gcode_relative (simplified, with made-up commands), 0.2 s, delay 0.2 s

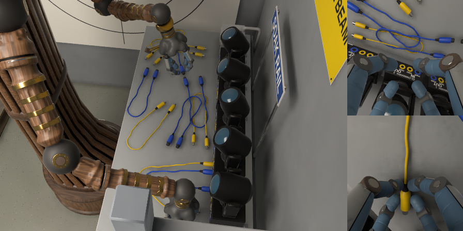R 631 -511 18, 0 0 -100, 96 26 0, 24, tips 0 -17 179, 18 1 179, 0 26 179, -25 0 179. L 562 97 255, 34 -10 -94, -83 44 -35, 43, tips 0 32 179, 31 0 178, 0 -31 178, -31 0 179. Base. Camera 632 -955 1391, -5 57 -82, 99 12 2

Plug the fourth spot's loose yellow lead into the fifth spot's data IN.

T1 G91 G1 X0.0 Y0.0 Z0.0 A0.0 B0.0 C0.0 S2.0
T1 M100 (middle) -0.6 0.4 1.5
T1 M100 (ring) -0.3 0.0 1.4
T2 G91 G1 X0.3 Y-0.2 Z-0.2 A0.0 B0.0 C0.0 S43.2
